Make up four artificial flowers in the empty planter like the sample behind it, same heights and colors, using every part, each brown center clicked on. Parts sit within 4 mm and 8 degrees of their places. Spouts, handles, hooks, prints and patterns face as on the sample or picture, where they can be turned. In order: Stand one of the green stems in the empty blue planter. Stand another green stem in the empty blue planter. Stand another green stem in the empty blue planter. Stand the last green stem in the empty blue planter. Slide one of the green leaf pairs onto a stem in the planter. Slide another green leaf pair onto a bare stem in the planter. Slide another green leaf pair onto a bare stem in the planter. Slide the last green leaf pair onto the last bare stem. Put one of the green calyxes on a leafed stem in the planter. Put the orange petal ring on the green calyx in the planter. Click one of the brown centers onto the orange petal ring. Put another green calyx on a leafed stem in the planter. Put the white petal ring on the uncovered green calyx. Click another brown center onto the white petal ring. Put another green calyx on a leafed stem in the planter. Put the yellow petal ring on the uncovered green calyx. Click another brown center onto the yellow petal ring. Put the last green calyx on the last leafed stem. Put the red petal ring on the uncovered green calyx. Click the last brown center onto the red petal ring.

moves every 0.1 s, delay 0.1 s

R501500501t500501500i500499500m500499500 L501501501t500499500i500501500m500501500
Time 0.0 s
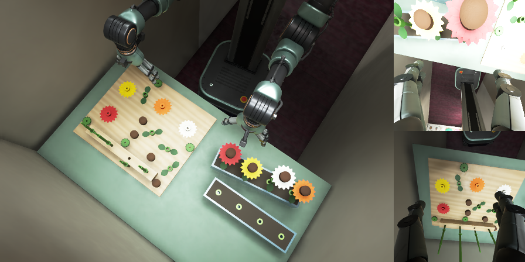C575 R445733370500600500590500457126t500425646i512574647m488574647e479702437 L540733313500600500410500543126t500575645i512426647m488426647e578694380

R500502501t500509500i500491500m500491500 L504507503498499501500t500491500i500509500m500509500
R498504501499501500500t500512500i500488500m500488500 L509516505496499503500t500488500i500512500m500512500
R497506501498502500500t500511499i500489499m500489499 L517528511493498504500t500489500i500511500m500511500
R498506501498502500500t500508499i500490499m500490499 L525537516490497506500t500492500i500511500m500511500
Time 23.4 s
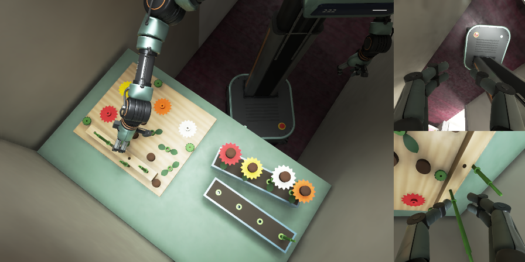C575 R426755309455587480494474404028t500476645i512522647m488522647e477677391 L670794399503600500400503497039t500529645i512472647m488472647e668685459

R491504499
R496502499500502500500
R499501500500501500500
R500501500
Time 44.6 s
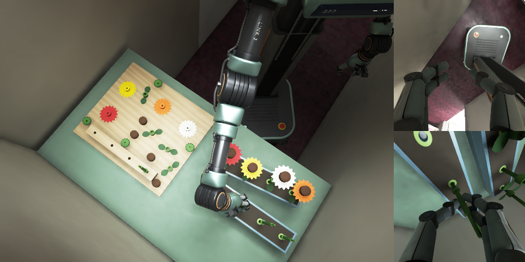C575 R537760250549586486576466556000t500493646i512513647m488505645e526686332 L670794399503600500400503497039t500529645i512472647m488472647e668685459

hold
hold
hold
R499502500t500502499i500496498
Rt500499500i500499500
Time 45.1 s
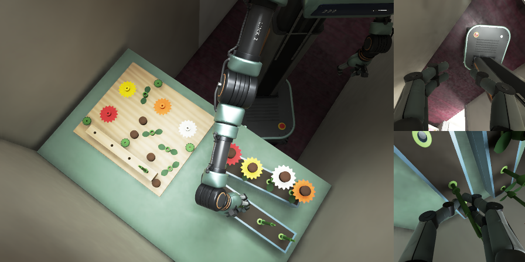C575 R538760250549586485576466556000t500493646i512513647m488505645e527685331 L670794399503600500400503497039t500529645i512472647m488472647e668685459

R500502500t500499500i500501500m500502500
Rt500498500i500503500m500503500
Rt500497500i500504500m500505501
R499500501t500490500i500507500m500509501
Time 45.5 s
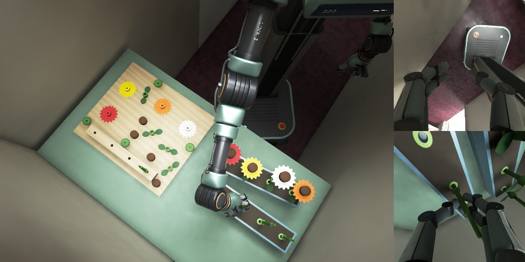C575 R537761250549586485576466556002t500491646i512514648m488506645e527684331 L670794399503600500400503497039t500529645i512472647m488472647e668685459

R495498509t500486499i500511499m500514501
R490495519i500506499
R482494528500503500500i500502499
R474492533500506500500m500504500
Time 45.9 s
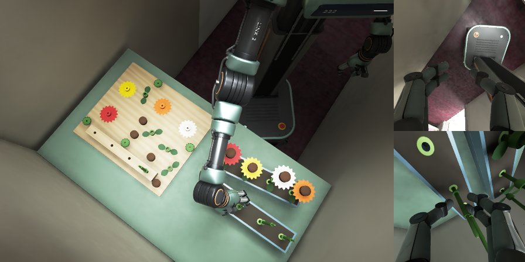C575 R535760253549586485576466555025t500479645i512523647m488518646e525690336 L670794398503600500400503497039t500529645i512472647m488472647e668685459

R466494535500509500500
R460497531499510500500
R454500529499511500500
R452501527499512501500
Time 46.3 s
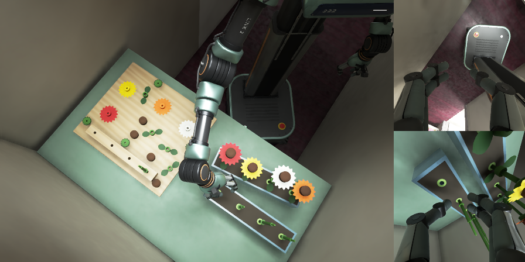C575 R522757266546586479582467546029t500477645i512523646m488522646e512699355 L670794399503600500400503497039t500529645i512472647m488472647e668685459

R451501527499512501500
R452502527499512501500
R452502527499513501500
R452503527498514501500
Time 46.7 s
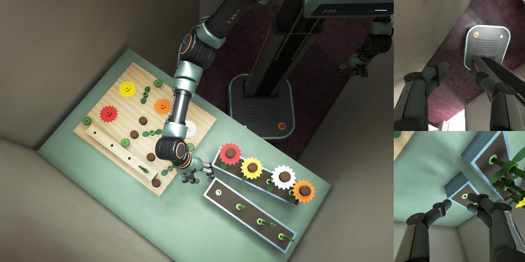C575 R501757277541586471589469532029t500477645i512523646m488522646e497696370 L670794399503600500400503497039t500529645i512472647m488472647e668685459

R452503526498514501500
R452503525499514502500
R452503521499514502500
R450503519499515502500
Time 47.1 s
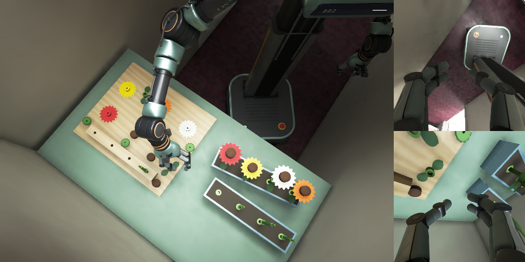C575 R481758288532586461595471514029t500477645i512523646m488522646e485688383 L670794399503600500400503497039t500529645i512472647m488472647e668685459

R451503512499515502500
R452503505499514502500
R464503498499511501500
R477502495500507501500
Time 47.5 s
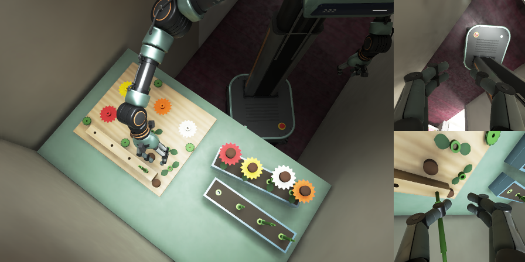C575 R459759293521586454596473494029t500476645i512523646m488522646e480682386 L670794399503600500400503497039t500529645i512472647m488472647e668685459

R488502495500504501500
R494501496500502501500
R498501498
hold
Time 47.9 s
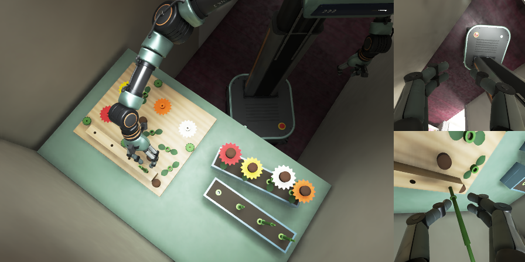C575 R452760291517586453596474487029t500476645i512523646m488522646e482683382 L670794399503600500400503497039t500529645i512472647m488472647e668685459

hold
R496504488500501500500t500501500i500499500m500499500
R493507478t500504500i500495500m500496500
R496507479
